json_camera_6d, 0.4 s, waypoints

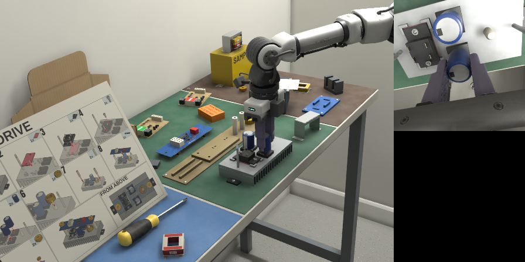R 168 22 1290, 7 89 46, 61 -40 68, 28. Base. Camera 697, -7 -89 -46
{"arm": {"position": [0.168, 0.022, 1.290], "rotation": [-0.791, -0.229, 0.567, 0.607, -0.405, 0.684], "gripper": 0.028}, "base": [0.000, 0.000, 0.000]}

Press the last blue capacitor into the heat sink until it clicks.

{"arm": {"position": [0.169, 0.032, 1.296], "rotation": [-0.791, -0.230, 0.567, 0.607, -0.406, 0.683], "gripper": 0.000}, "base": [0.000, 0.000, 0.000]}
